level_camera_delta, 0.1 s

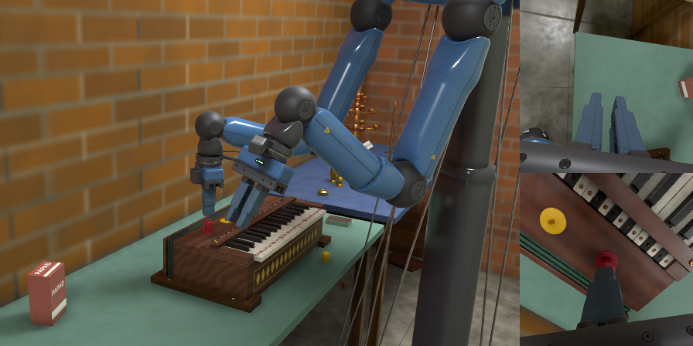R -114 498 1407, 0 100 0, 38 0 -92, 0. L -24 354 965, -42 88 -21, -78 -23 58, 15. Base. Camera 677, 1 27 96, 100 -4 0

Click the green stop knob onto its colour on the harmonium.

R500499501 L500500500 B500500500
